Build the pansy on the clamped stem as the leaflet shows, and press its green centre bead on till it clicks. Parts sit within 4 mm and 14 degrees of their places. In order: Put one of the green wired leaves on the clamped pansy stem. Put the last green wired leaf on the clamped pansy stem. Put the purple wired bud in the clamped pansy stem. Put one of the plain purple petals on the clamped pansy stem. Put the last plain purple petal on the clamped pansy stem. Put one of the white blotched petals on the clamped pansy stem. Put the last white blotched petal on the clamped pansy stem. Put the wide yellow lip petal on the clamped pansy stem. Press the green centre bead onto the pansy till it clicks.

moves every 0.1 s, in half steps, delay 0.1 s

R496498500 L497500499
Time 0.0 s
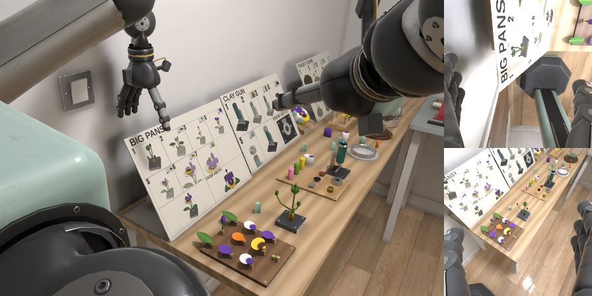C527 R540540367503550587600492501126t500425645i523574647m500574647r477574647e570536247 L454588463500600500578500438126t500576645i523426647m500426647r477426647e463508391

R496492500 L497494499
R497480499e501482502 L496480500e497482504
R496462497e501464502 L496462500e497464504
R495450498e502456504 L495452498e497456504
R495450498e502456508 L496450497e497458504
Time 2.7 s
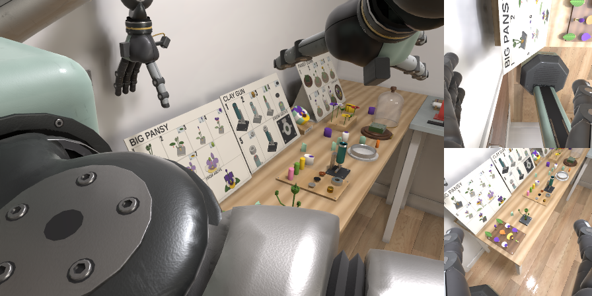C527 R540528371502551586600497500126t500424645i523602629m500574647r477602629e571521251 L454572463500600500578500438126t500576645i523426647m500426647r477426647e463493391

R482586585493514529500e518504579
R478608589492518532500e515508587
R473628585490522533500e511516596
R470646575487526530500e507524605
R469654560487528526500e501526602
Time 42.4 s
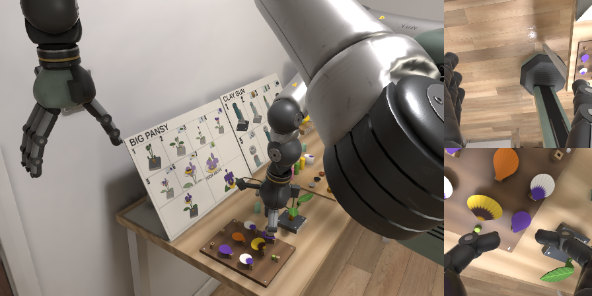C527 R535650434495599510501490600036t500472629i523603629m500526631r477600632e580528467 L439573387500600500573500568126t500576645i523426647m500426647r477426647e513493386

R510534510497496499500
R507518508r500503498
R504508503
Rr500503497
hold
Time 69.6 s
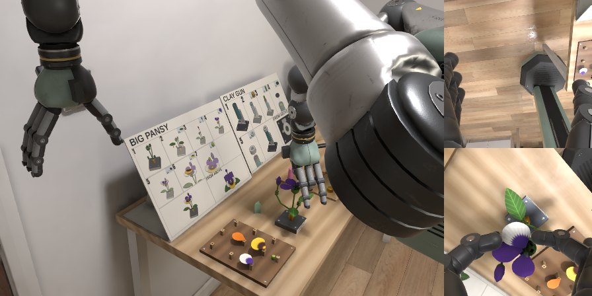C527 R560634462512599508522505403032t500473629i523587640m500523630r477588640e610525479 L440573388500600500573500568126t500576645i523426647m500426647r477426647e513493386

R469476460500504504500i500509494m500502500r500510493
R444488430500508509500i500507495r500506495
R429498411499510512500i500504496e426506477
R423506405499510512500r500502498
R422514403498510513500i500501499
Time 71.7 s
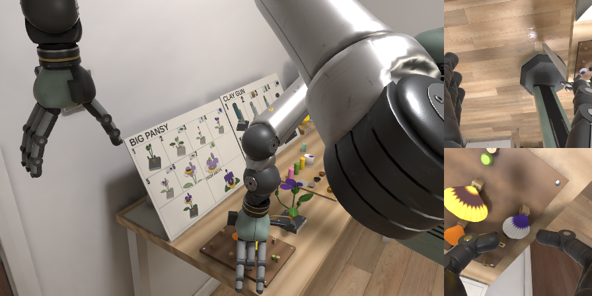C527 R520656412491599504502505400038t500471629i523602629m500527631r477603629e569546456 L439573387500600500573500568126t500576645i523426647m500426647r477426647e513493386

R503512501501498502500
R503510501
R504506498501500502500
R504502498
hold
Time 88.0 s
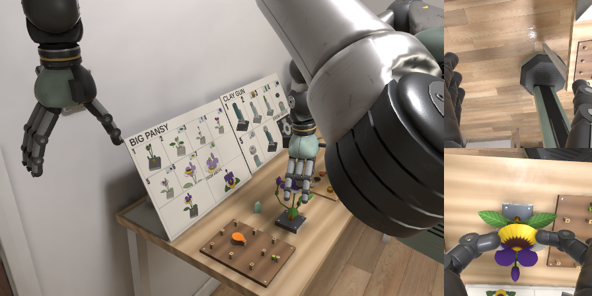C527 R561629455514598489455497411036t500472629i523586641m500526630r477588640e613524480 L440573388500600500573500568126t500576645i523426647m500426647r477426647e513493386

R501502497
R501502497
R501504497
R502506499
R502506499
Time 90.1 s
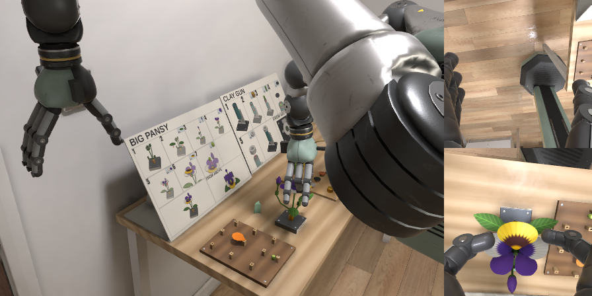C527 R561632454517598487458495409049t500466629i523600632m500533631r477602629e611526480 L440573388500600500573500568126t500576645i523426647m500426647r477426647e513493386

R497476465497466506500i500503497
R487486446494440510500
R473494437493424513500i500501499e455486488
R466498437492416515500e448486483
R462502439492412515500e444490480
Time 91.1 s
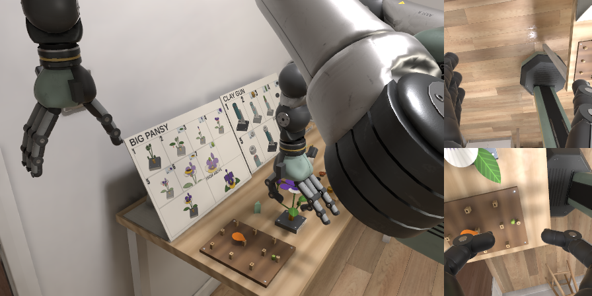C527 R546630428508599494580489441049t500466630i523603629m500532631r477602629e592521473 L439573388500600500573500568126t500576645i523426647m500426647r477426647e513493386

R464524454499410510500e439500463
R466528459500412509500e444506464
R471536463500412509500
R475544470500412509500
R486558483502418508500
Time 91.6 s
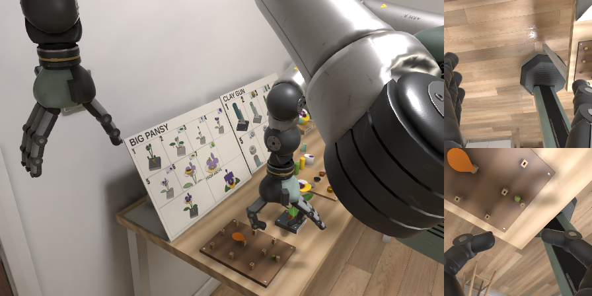C527 R537638416504600497598497520049t500466630i523603629m500533631r477602629e576521463 L439573387500600500573500568126t500576645i523426647m500426647r477426647e513492386

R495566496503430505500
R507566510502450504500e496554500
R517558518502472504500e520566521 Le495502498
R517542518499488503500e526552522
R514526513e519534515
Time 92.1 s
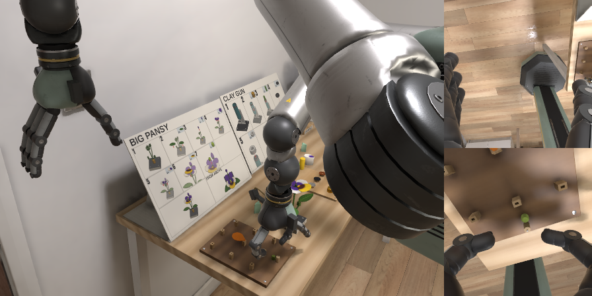C527 R537655417501600500577500564049t500466630i523603629m500533631r477602629e572534461 L439573387501600500573500568126t500576645i523426647m500426647r477426647e513493386

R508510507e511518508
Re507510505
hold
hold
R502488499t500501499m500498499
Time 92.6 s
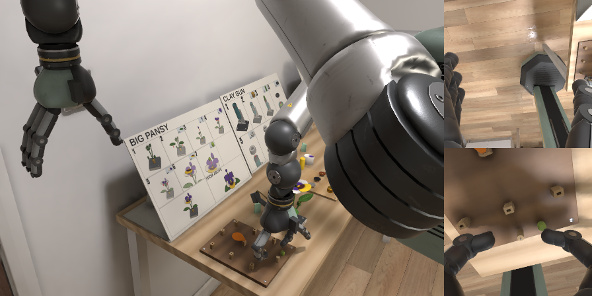C527 R538657419500600499577500564049t500466630i523603629m500533631r477602629e575538463 L439573387500600500573500568126t500576645i523426647m500426647r477426647e513493386

R504478500500502500500t500505499m500495499
R517480507500518500500t500508500m500491500
R530488513500534500500t500511500m500489500
R532502517500536500500t500507500m500490500
R527516517499532498500m500495500
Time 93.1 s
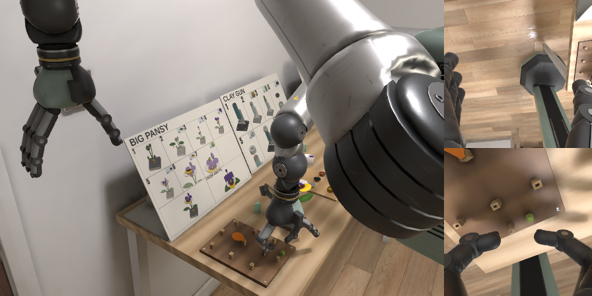C527 R542654421500600499586500551032t500474629i523603629m500523631r477602629e579537466 L439573387501600500573500568126t500576645i523426647m500426647r477426647e513493386

R518520508499520498500t500502500m500496500
R508516502500508500500m500498500
Rt500503499
Rt500502499
Ri500498502m500496499r500498502
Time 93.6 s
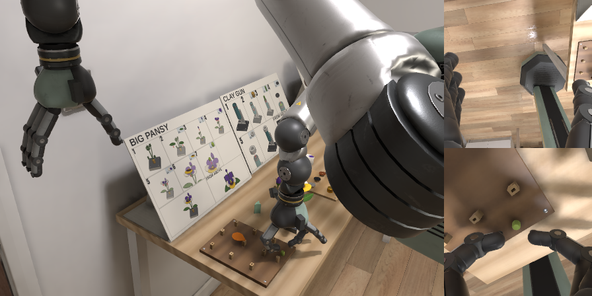C527 R545658423501600499592500539023t500477629i523603629m500518630r477602629e583540468 L439573388500600500573500568126t500576645i523426647m500426647r477426647e513493386

Rt500501500i500501500m500500501r500500501
R502500499m500499500
R502504499500502500500t500502500m500502500
R502510499m500501500
R500516500r500502498
R500518500
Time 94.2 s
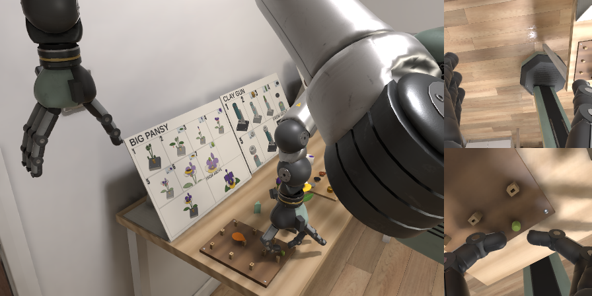C527 R545659423501600499592500539021t500479629i523602630m500518630r477601631e583541468 L439573388500600500573500568126t500576645i523426647m500426647r477426647e513493386

R501514497
R501508497
R502504499
hold
hold
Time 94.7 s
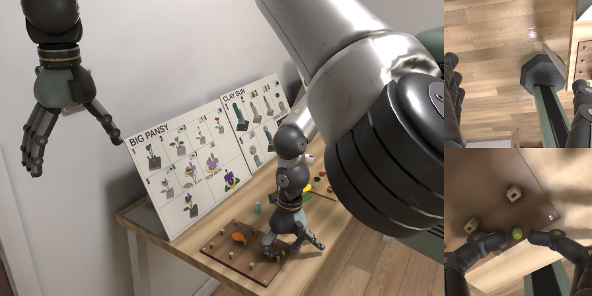C527 R545663423501600499592500539020t500480629i523602630m500518630r477601631e582544468 L439573388500600500573500568126t500576645i523426647m500426647r477426647e513493386

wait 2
Rt500502500i500501499m500498500r500502498
Rt500505500m500495500
hold
Rt500504500i500501499m500495500r500502498
Rt500504500m500495500
Rm500495500
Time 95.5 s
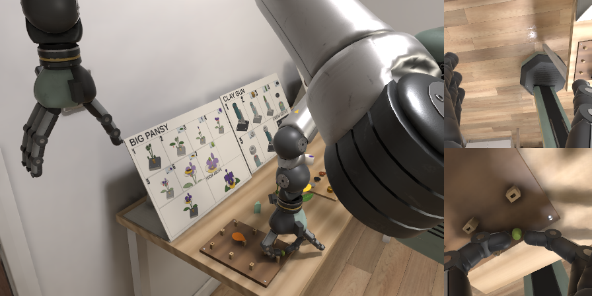C527 R545663423501600499592500539011t500484629i523601630m500513631r477600631e582544468 L439573388500600500573500568126t500576645i523426647m500426647r477426647e513493386

Rt500504500m500495500
Rt500499500m500499500
Rt500501499i500500499m500497498r500501499
Rt500501498i500497502m500496497r500498501
Rt500503498i500496503m500495497r500497503
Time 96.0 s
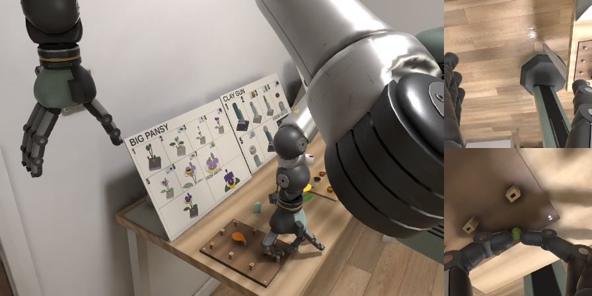C527 R545663423501600499592500539006t500486629i523600632m500509631r477599632e582544468 L439573388500600500573500568126t500576645i523426647m500426647r477426647e513493386

Ri500497502m500496498r500497503
Ri500499500m500497499r500498501
Ri500501499
Rr500499500
hold
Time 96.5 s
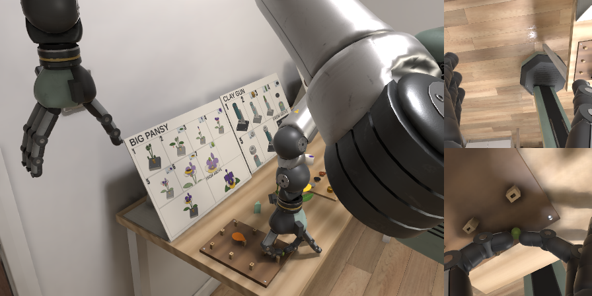C527 R545663423501600499592500539005t500486629i523590639m500509630r477591639e582544468 L439573388500600500573500568126t500576645i523426647m500426647r477426647e513493386

hold
hold
R503500501
hold
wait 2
R502494499
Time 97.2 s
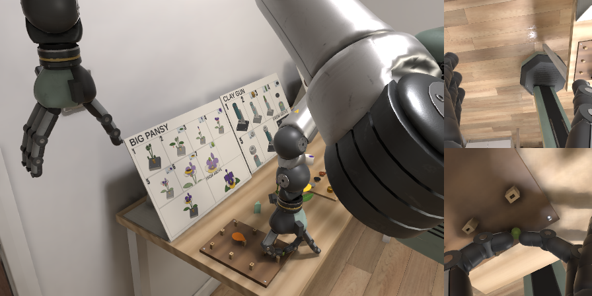C527 R545663423501600499592500539004t500486629i523590639m500508630r477589640e582544468 L439573388500600500573500568126t500576645i523426647m500426647r477426647e513493386

R502484499
R501468497m500497499
R501450497e503464505
R502422499e507440510
R504398503t500503499
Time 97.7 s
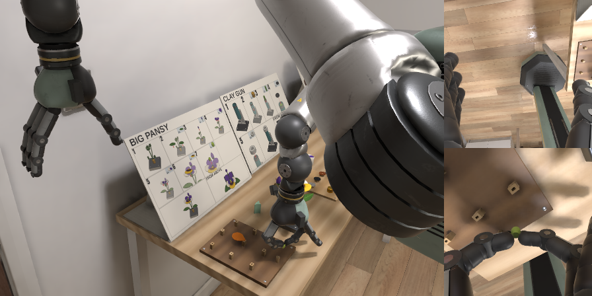C527 R545654423501600499592500539003t500487629i523590639m500508630r477589640e583539469 L439573388500600500573500568126t500576645i523426647m500426647r477426647e513493386

R508384519
R514386538500500500500
R526412568
R534440596
R536468604500500500500e589472525
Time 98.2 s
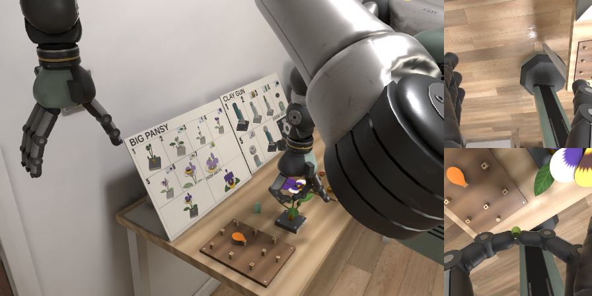C527 R549627435500600500592500539003t500487629i523590639m500508630r477589640e596519474 L439573387501600500573500568126t500576645i523426647m500426647r477426647e513493386

R533488598e573486517
R526502581
R519510560
R512516535503500501500
R507518512
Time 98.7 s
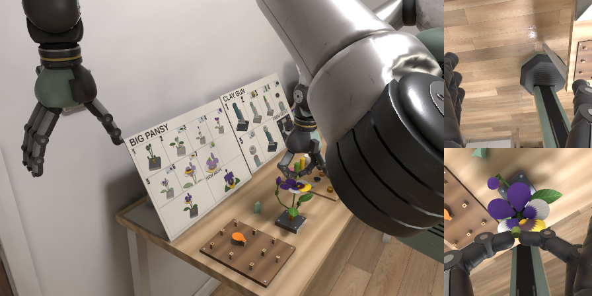C527 R556626458500600499592501539003t500487629i523590639m500508631r477589640e615516479 L440573388500600500573500568126t500576645i523426647m500426647r477426647e513493386

R503512501
hold
hold
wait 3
R499496498
hold
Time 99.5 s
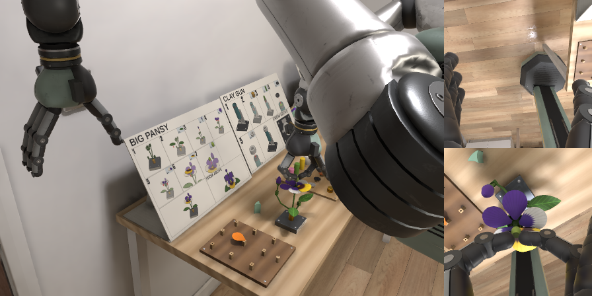C527 R556628459499600500592501539003t500487629i523590639m500508631r477589640e616517479 L440573388500600500573500568126t500576645i523426647m500426647r477426647e513493386

R501498497
hold
Rm500496498
hold
R500500496
R501500493502500499500
hold
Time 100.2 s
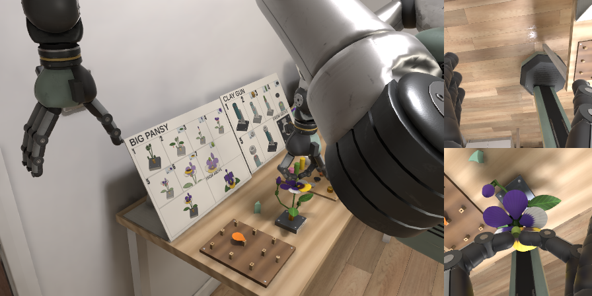C527 R556628458499600500592500539003t500487629i523590639m500508630r477589640e616517479 L440573388500600500573500568126t500576645i523426647m500426647r477426647e513493386

hold
hold
R502500499
R502502499
R502504499
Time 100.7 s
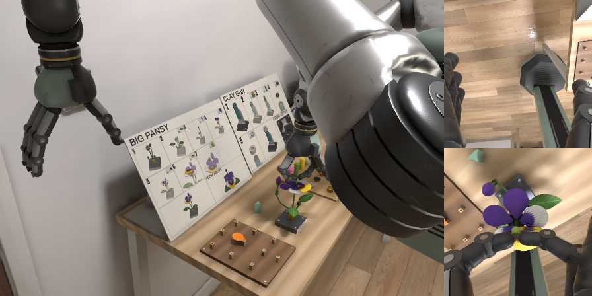C527 R556629458500600501592500539003t500487629i523590639m500508630r477589640e615517479 L440573388500600500573500568126t500576645i523426647m500426647r477426647e513493386

R499504498
R499502498
R501502497
hold
hold
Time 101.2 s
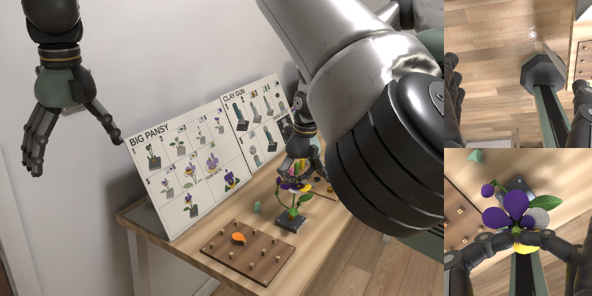C527 R556630458500600501592500539003t500487629i523590639m500508630r477589640e615518479 L440573388500600500573500568126t500576645i523426647m500426647r477426647e513493386

hold
R502500499
R502502499
R501504497
R501504497
hold
R501502497
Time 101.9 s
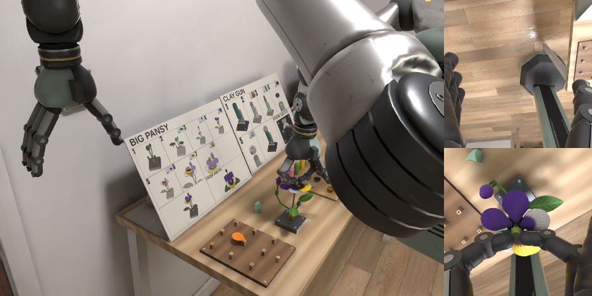C527 R556631458500600501592500539003t500487629i523590639m500508630r477589640e615519479 L440573388500600500573500568126t500576645i523426647m500426647r477426647e513493386

hold
R502502499
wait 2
R502500499t500501500i500502499m500498499r500502498
R502498499t500501500i500501500m500499500r500501500
Rt500499500m500501500
hold
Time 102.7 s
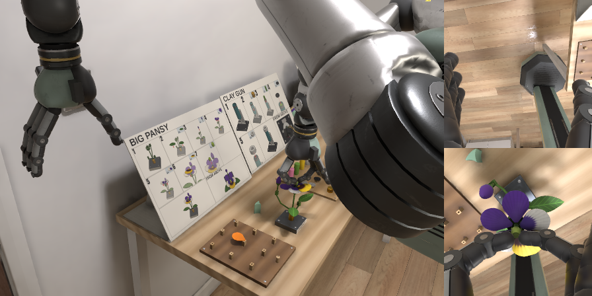C527 R556631458500600501592500539004t500487629i523590639m500508630r477588641e615519479 L440573388500600500573500568126t500576645i523426647m500426647r477426647e513493386

R501498497t500498500m500502500
Rt500498500m500502500
Rt500494500m500506500
R501494497t500492500i500507495m500510500r500507495
R501480497i500509493r500510493
R504464503t500496500i500507495
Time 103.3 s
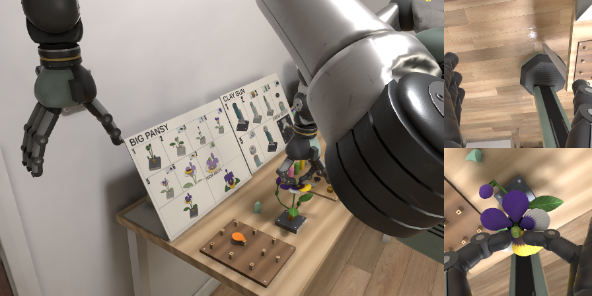C527 R556631458500600501592500539014t500482629i523590639m500514630r477591639e615519479 L440573388500600500573500568126t500576645i523426647m500426647r477426647e513493386

R518448517506500503500t500499500r500505495
R534440534514500508500i500504497r500504497
R546450543522500515500i500504496e581474499
R551464548529500520500i500504496r500503498e593500500
R550472546535500522500i500504496r500504496e593524500
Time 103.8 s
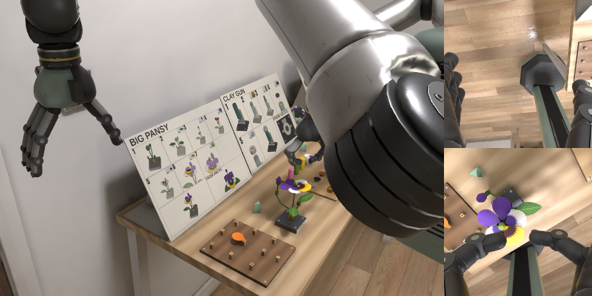C527 R562618465493599511592502539023t500478629i523597634m500520631r477598634e629512479 L440573388501600500573500568126t500576645i523426647m500426647r477426647e513492386

R545478541535500522500i500507493r500504496
R537484535532500521500
R528488526527500517500e563530491
R520490516520500512500i500504496e542530493
R514494508513502507500i500504496e529526495
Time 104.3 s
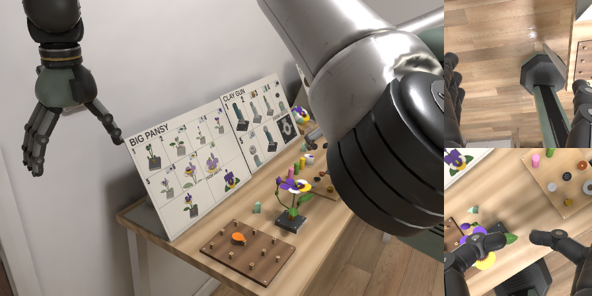C527 R573612477473588539591509541023t500478629i523599632m500520631r477602629e653519477 L440573388500600500573500568126t500576645i523426647m500426647r477426647e513493386

hold
Ri500504496
hold
hold
hold
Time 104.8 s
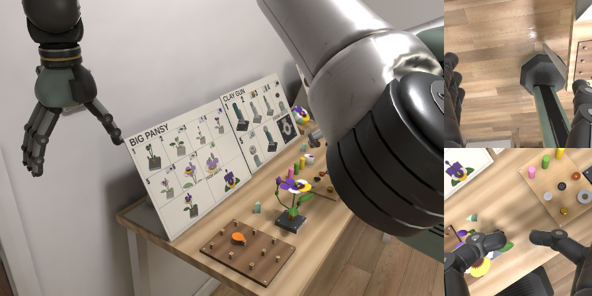C527 R574612479471585544591510541023t500478629i523598633m500520631r477602629e657522477 L440573388500600500573500568126t500576645i523426647m500426647r477426647e513493386

Ri500504496
hold
hold
hold
Ri500504496
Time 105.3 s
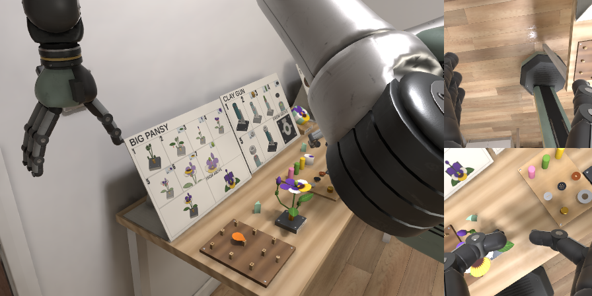C527 R574612479471585544591510541023t500478629i523598633m500520631r477602629e657522477 L440573388500600500573500568126t500576645i523426647m500426647r477426647e513493386

hold
hold
